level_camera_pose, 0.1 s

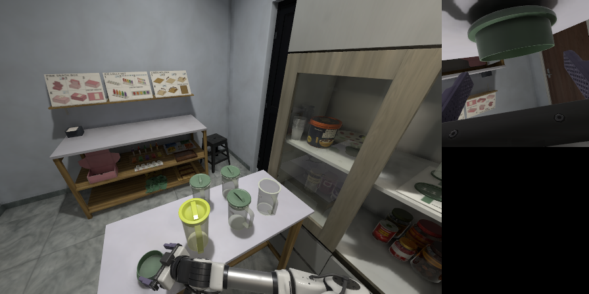R -237 648 313, -81 47 36, -40 0 -91, 110. Base. Head 14 29. Camera 1472, 0 48 88, 100 0 0
R441662328419547536460500409110 B500500500 E500500

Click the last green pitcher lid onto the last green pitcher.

R437665329420547536459500409110
